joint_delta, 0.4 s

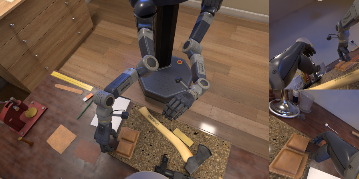R joints 22 84 58 37 -42 -69 -10, 647 -579 799, 14 16 -98, 76 -65 0, 32, tips 15 26 124, 24 72 126, 6 73 125, -11 43 56, -22 42 51. L joints -44 67 38 34 72 -41 -100, 636 -312 903, 40 -83 -38, -17 34 -93, 46, tips 15 -16 124, 21 -77 125, 4 -77 126, -12 -78 122, -28 -80 109. Torso joints 345. Camera 907 -488 1633, -52 10 -85, 30 95 -8

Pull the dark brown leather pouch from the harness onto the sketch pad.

R490494475497475508510508t499496500i500505500m501505500r500500500l501500501 L500500500500500500500499t500500500i500500500r500500500l500500500
